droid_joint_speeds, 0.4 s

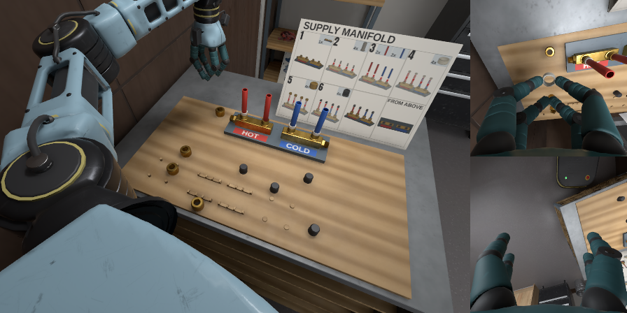R joints 150 54 -129 91 -58 102 119, 447 -320 360, 0 0 -100, 0 100 0, 112, tips 19 -66 131, 19 66 131, -19 66 131, -19 -66 131. L joints 87 71 -75 74 -93 106 -76, 470 501 194, -8 -1 -100, 21 -98 0, 17, tips 18 17 131, 19 -16 131, -19 -5 131, -19 8 131. Torso joints 728. Base. Head 44 53. Camera 107 52 560, 44 42 -80, 69 -72 0

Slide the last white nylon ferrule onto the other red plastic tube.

[0.00, 0.00, 0.00, 0.00, 0.00, 0.00, 0.00, 0.00, 0.000, 0.000, 0.000, 0.000, 0.000, 0.000, 0.000, 0.000, 0.000, 0.000, 0.000, 0.000, 0.07, -0.35, -0.06, 0.26, 0.12, 0.01, 0.50, 0.99, 0.000, 0.000, 0.000, 0.000, 0.000, 0.000, 0.000, 0.000, 0.000, 0.000, 0.000, 0.000, -0.001, 0.000, 0.000, 0.000, 0.00, 0.00]
